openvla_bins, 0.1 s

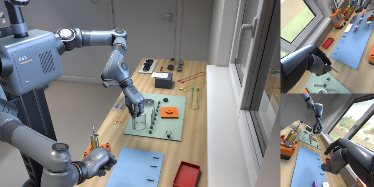R -116 252 818, 33 55 76, 54 -78 33, 18, tips 17 23 123, 26 70 125, 6 44 75, -13 40 67. L -29 99 1103, 2 87 49, -73 -32 60, 0, tips 17 -39 123, 24 -54 125, 6 -52 124, -13 -41 60. Base. Camera 797, -3 -87 -49

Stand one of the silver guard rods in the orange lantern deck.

128 128 128 128 128 128 47 128 128 128 128 128 128 128 128 128 128 128 128 114 131 117 128 124 126 0 128 128 128 128 128 128 128 128 128 128 128 128 128 128 128
